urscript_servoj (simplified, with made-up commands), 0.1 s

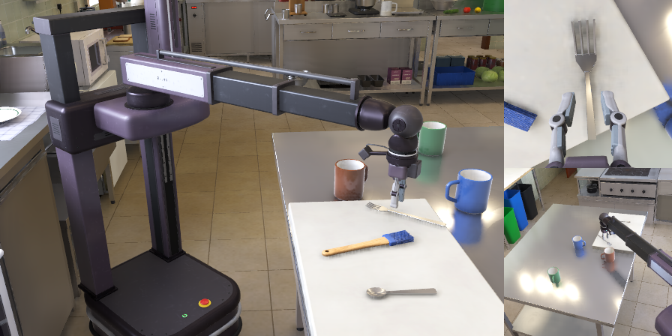R joints -4 205 207 0 -90 -4, 939 61 957, 0 0 -100, -14 99 0, 28. Torso joints 652. Camera 1441 -950 1517, -64 66 -40, 72 69 -2
servoj([-0.0688, 0.205, 0.207, -0.0001, -1.5698, -0.0759])
rq_move(153)
set_torso([0.652])

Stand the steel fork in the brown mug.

set_torso([0.646])
